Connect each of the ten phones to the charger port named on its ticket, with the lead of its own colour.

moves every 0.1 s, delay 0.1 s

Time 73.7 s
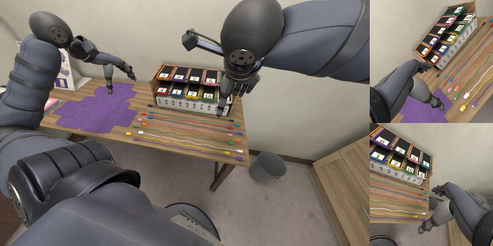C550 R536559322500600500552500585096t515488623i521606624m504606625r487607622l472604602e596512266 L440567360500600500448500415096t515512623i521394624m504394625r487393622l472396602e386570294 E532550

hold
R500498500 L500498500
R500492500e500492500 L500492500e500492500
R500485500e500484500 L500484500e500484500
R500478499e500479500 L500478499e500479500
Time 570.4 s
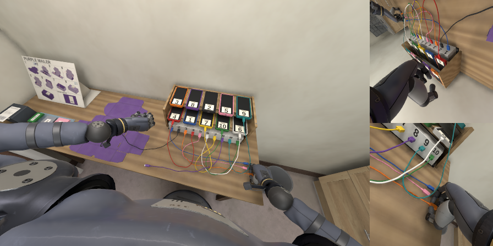C555 R591672287501600507521493598001t517534606i519557608m506543568r490540561l479540555e627592198 L458614342509527596412458520006t518468607i518438608m506457574r490460566l479461560e372549270 E514555

hold
R500498500m500501498r500501498l500501498
R500494500
R500491500
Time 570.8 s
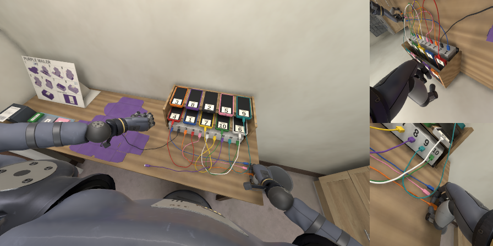C555 R591671287501600507521493598001t518534606i519557608m506544566r490540559l479540553e627592198 L458614342509527596412458520006t518468607i518438608m506457574r490460566l479461560e371549270 E514555

R500489499t500504499i500495498m500500499r499502499
R500489500
R500491500
R500494501
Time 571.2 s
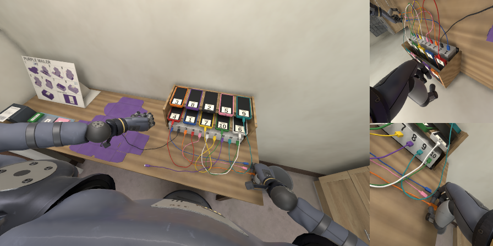C555 R591667287501600507521493598002t517534606i518557608m506544564r490542557l478541552e628589198 L458614342509527596412458520006t518468607i518438608m506457574r490460566l479461560e371549270 E514555

hold
hold
hold
R497494494t501509495i502490494m500500501r500500501l500500501 L497499501
R491489488t502516491i503484490 L493498502
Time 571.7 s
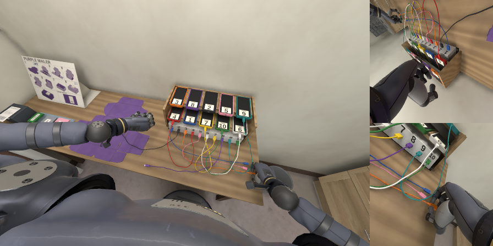C555 R591666287501600507521493598002t517534606i518557608m506544564r490543557l478541552e629588199 L458614342509527596412458520006t518468607i518438608m506457574r490460566l479461560e371549270 E514555

R479487482500497500500t503522487i505480486 L491498502
R468488478500494500500i505479485m500500499r500500499l500501499e499497493 L491498502
R460489476500492500500 L491498502
R456491478500491500500t503522486m500501498r500501498l500501498 L491498502
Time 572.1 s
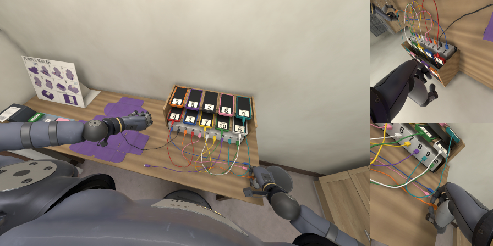C555 R583661280501600507517493598001t517534607i518557609m506544565r490542558l478541553e629586196 L455613343509527596412458520006t518468607i518438608m506457574r490460566l479461560e371547268 E514555

R453492483500490501500 L491498502
R451492489500489501500 L491498502
R450493496500488501500 L491498502
R450494501499487501500 L491498502
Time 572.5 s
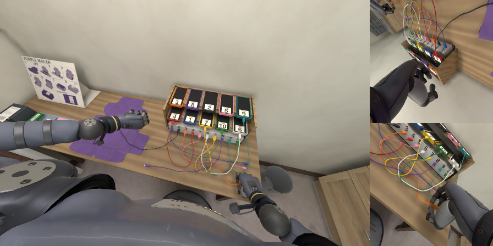C555 R563657273499600508503492600002t517534607i518557609m506545563r490543556l478542551e623593192 L451612343509527596412458520006t518468607i518438608m506457574r490460566l479461560e370545265 E514555

R449493503499487501500e476533514 L491498503
R449493504500486501500e475532518 L492498503
R450494505500486501500e473532520 L492498502
R450494506500486501500e470531522 L491498502
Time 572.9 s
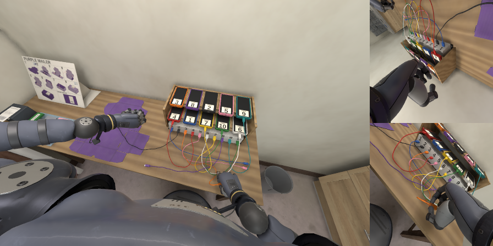C555 R544655273497600507486493599002t517534607i518557609m506545563r490543556l478542551e612607197 L448611344509527596412458520006t518468607i518438608m506457574r490460566l479461560e370543262 E514555

R450494508500485501500 L491498502
R450494510500484501500 L491498502
R451494511499484501500 L491498502
R451494512499484501500 L492498502
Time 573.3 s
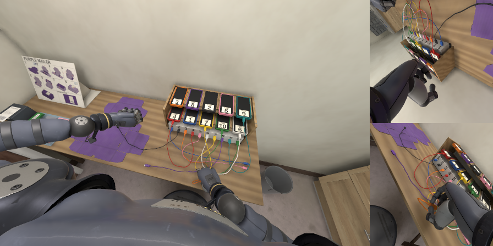C555 R520652276495600506462493592002t517534607i518557609m506545563r490543556l478542551e599620208 L443610345509527596412458520006t518468607i518438608m506457574r490460566l479461560e370542259 E514555

R451494512499484501500 L492498502
R451494512499484501500e468512541 L491498502
R452493513500484501500e470508542 L491498503
R455493515500485501500 L492498503
